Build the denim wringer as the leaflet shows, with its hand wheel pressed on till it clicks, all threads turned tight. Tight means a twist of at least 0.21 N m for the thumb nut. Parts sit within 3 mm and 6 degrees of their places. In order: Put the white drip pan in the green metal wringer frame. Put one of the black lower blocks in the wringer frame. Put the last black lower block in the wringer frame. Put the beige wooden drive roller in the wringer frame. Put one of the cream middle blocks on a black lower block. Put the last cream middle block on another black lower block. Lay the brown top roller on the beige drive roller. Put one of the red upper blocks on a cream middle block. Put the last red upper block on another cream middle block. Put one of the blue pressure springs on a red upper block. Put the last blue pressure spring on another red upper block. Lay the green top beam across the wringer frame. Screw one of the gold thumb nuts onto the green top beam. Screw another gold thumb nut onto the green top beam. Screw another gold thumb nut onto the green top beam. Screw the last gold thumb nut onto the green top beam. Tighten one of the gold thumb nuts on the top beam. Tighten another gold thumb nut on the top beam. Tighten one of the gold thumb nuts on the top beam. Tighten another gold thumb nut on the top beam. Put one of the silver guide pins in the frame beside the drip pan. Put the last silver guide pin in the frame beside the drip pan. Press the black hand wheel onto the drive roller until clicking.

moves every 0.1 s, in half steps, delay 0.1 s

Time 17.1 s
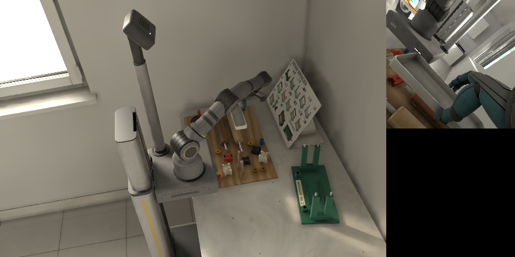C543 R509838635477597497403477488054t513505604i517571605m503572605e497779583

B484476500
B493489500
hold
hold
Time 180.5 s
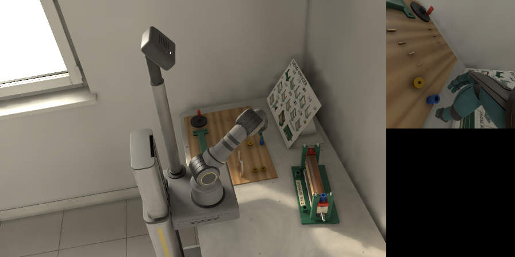C543 R539869622519598501494500600047t513509605i517569605m503570606e519771538

hold
hold
hold
R502514498t500503500i500497500m500497500
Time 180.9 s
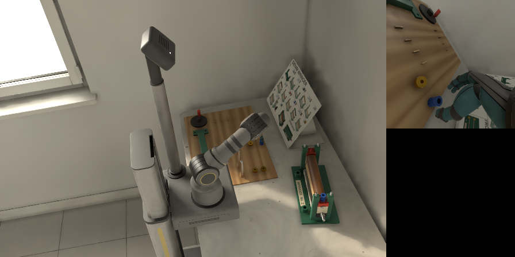C543 R539871623519598502488500599047t513509605i517569605m503570606e522775538

R502528498502500502500t500505500i500495500m500495500
R504536498t500505500m500495500
R502534496t500504500i500495500m500494500
R502528498t500504500i500495500m500494500
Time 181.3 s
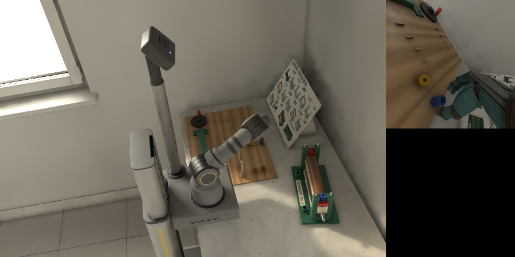C543 R540875623519598503488500599039t513513605i517564605m503565606e523777538

R500524498500498500500t500504500i500495500m500494500
R502516498t500504500i500495500m500494500
Rt500505500i500495500m500494500
Rt500505500i500495500m500494500
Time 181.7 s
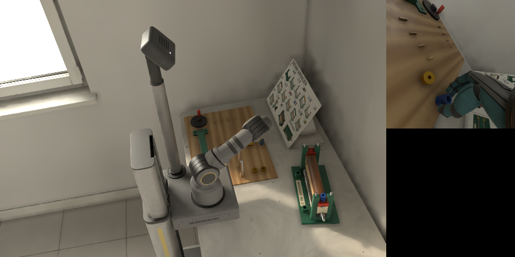C543 R540879623519598503487500599028t513518605i517558605m503557606e524780540

R500500498t500505500i500495500m500494500
Rt500505500i500495500m500494500
Rt500505500i500495500m500494500
Rt499500500i500495500m500499499
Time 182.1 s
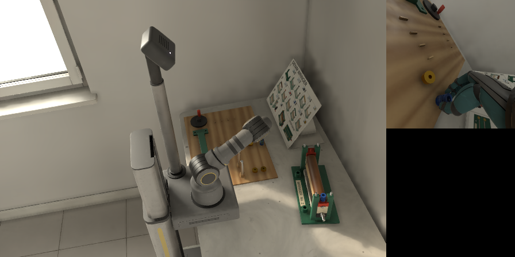C543 R540879623519598503487500599017t513522605i517552605m503551606e524780540

Rt500503500i500499500m500498499
Rt500509497i500496498m500496498
Rt501516495i500493497m500494498
R500498498t502519494i500490496m500492497
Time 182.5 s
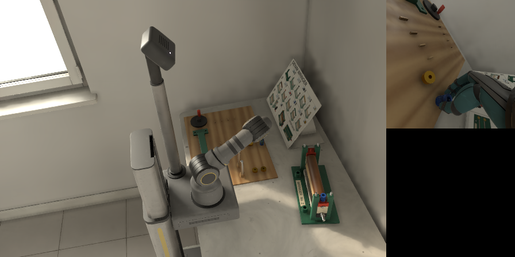C543 R540879623519598503487500599015t513523605i517551605m503551606e524780540

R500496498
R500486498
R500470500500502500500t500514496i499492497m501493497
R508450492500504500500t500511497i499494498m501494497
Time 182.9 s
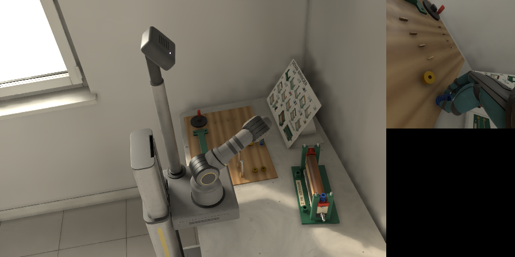C543 R540879623519598503487500599013t514524604i518550605m503550606e524780539

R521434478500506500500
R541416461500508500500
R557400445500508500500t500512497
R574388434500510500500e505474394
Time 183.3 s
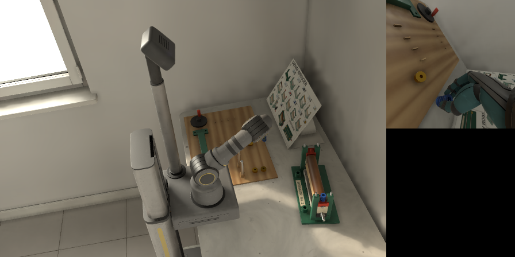C543 R543868619519598502490500600013t514524605i518549605m503551606e523775534

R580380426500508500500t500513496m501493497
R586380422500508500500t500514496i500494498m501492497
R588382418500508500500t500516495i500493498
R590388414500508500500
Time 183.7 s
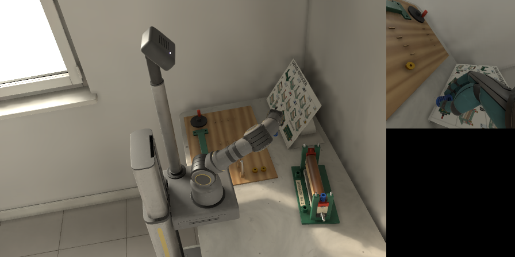C543 R556849608519598501495500600013t514525604i518549605m503551606e523771518

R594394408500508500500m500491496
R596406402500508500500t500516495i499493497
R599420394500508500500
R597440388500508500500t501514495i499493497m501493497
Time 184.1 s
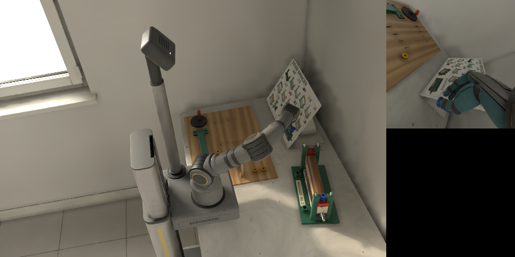C543 R571833593519598500500500600000t513533602i518544603m503546604e521770505

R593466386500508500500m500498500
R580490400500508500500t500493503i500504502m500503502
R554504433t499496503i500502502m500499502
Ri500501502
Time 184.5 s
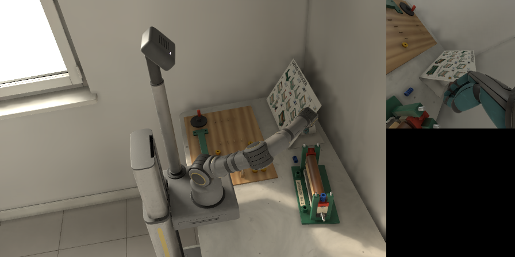C543 R585827576519598500504499600000t513534602i517546604m504544604e521773497

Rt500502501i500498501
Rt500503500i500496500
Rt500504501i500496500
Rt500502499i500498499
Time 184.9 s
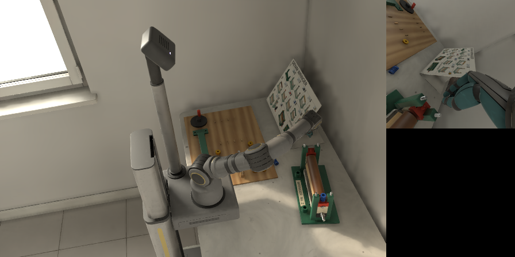C543 R587828574519598500505500600000t513534604i517544606m504542605e521774496

Rt501509497i500493497m500497499
Rt502513495i499491496m500495498
Rt501505499i500496499m500498500
R494496502502508506500t501500499i500499500m500502500
R486494506502520516500t500490501i501510501m500512501
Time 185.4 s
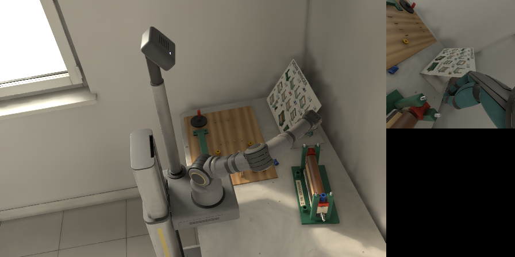C543 R587828574519598499505500600000t512536604i517543605m503541605e521774496

R468504515505536530500t500481500i501518501m500519501
R445520527509552544500t500481500i500520499m500520500
R427552536515562552500t500486500i500514499
R415580540521570557500
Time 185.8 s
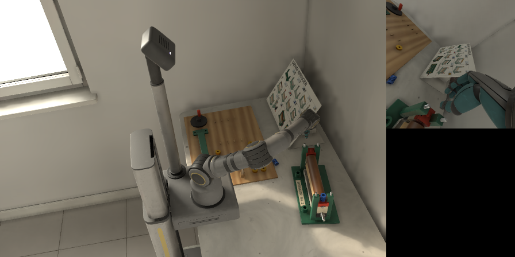C543 R583829576506600500521499598024t512521605i518558606m503558606e520771497

R411610538527572557500
R413630536533574555500m500501500
R419640528537572551500
R427644522541572545500
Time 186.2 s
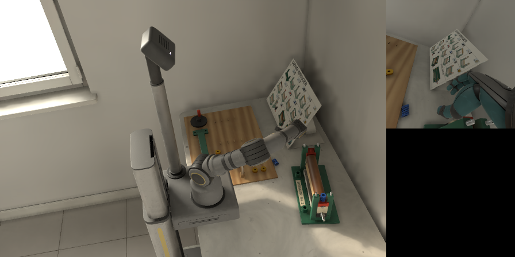C543 R568844583478596516557499582037t512514605i518565605m503564605e518769498

R438638513543568539500
R446630505545566533500
R460606499539558525500
R474578497534546519500
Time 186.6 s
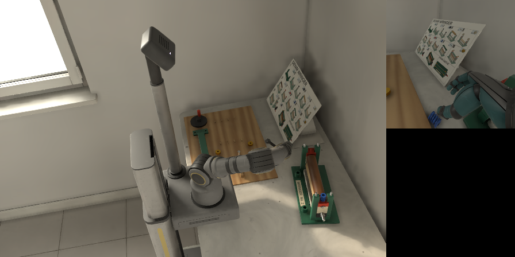C543 R557866587469582548584500554038t512514605i518565605m503564605e524780494

R486546498522530511500
R494522498512516504500
R498508498
hold
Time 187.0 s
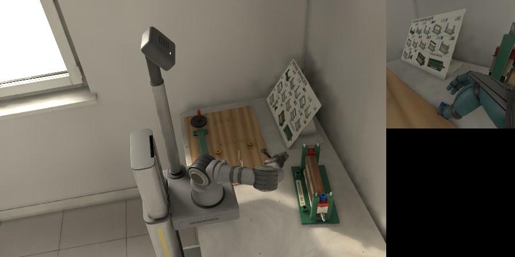C543 R553876588475571566593500536038t512514605i518565605m503564605e526794487

hold
hold
R502510498t500503500i500497500m500498500
R502522498500502500500t501505499m500499500
R502532498t500503500i500498500m500498500
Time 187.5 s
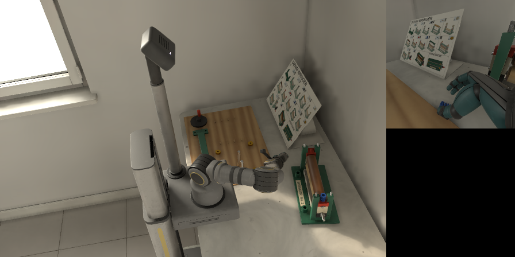C543 R553876587476571566594500535038t512514605i518565605m503564605e526795487

R500532500t500504500i499498500
R500530500t501509498i499495499m500497499
R500526500t500499500i500499500m500499500
R500520500i500501500
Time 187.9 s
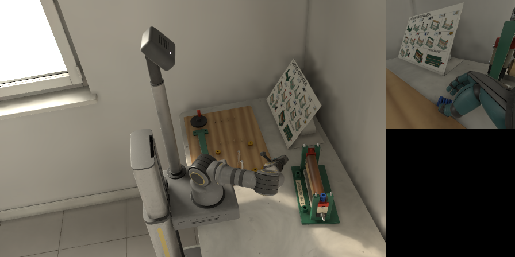C543 R554881587476571567594500534028t513520604i517560605m503562605e527800487

hold
hold
hold
hold
Rt498498500
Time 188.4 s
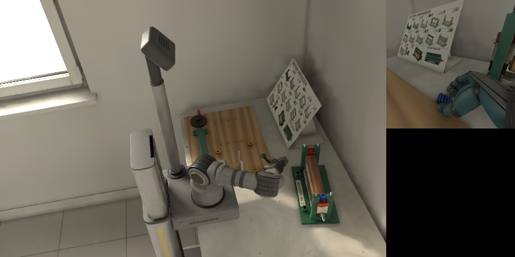C543 R554884587476571567594500534030t514518604i517561605m503561605e527802487

Rt498497500
Rt497497500
hold
Rt498500500i500499500m500498500
Rt498504500i500496500m500496500
Rt499504500m500496500
Ri500496500m500496500
